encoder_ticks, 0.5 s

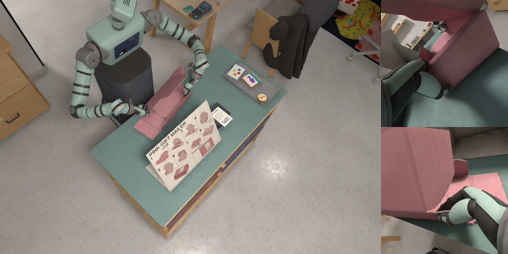R joints 32 50 -7 120 107 -88 95, 467 -149 879, -31 81 -50, 90 8 -43, 0, tips 10 34 104, 17 40 104, 3 49 105. L joints 56 44 -26 96 113 -89 -9, 541 111 838, -1 -15 -99, -19 97 -15, 6, tips 13 -37 102, 17 -55 104, 4 -56 104. Torso joints 152. Base. Camera 1184 -609 2239, -29 36 -89, 71 70 5
2414,2622,1973,3414,3268,1049,3125,0,10,34,104,17,40,104,3,49,105,2680,2547,1752,3138,3337,1033,1944,6,13,-37,102,17,-55,104,4,-56,104,152,0,0,2048

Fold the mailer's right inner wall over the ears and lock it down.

2421,2620,1966,3407,3268,1047,3128,0,27,70,80,16,24,95,5,32,95,2665,2534,1752,3124,3323,1043,1918,0,15,-44,99,18,-49,102,4,-56,104,152,0,0,2048
